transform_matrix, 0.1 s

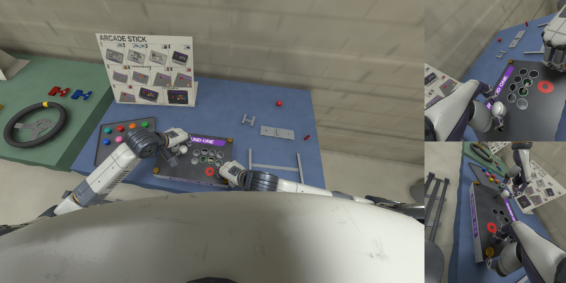R 271 -69 97, 0 0 -100, 75 66 0, 32, tips 15 23 124, 24 70 125, 6 71 125, -10 40 66, -21 39 59. L 399 105 144, 0 0 -100, -75 66 0, 27, tips 15 -26 124, 24 -68 125, 7 -68 125, -10 -43 56, -22 -42 51. Base. Head -3 62. Camera 114 -3 729, 47 -2 -88, -5 -100 0
right matrix: -0.657 0.754 -0.004 0.271 0.754 0.657 0.004 -0.069 0.006 0.000 -1.000 0.097; gripper: 0.032; thumb: 0.015 0.023 0.124; index: 0.024 0.070 0.125; middle: 0.006 0.071 0.125; ring: -0.010 0.040 0.066; little: -0.021 0.039 0.059
left matrix: -0.663 -0.749 0.004 0.399 -0.749 0.663 -0.002 0.105 -0.002 -0.004 -1.000 0.144; gripper: 0.027; thumb: 0.015 -0.026 0.124; index: 0.024 -0.068 0.125; middle: 0.007 -0.068 0.125; ring: -0.010 -0.043 0.056; little: -0.022 -0.042 0.051
base: 0.000 0.000 0.000
head: -0.050 1.080

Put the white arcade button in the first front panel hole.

right matrix: -0.657 0.754 -0.004 0.271 0.754 0.657 0.005 -0.068 0.006 0.000 -1.000 0.097; middle: 0.006 0.070 0.125
left matrix: -0.664 -0.748 0.002 0.376 -0.748 0.664 -0.002 0.069 0.000 -0.003 -1.000 0.123; gripper: 0.012; thumb: 0.016 -0.038 0.121; index: 0.023 -0.062 0.124; middle: 0.006 -0.062 0.123; little: -0.021 -0.041 0.052
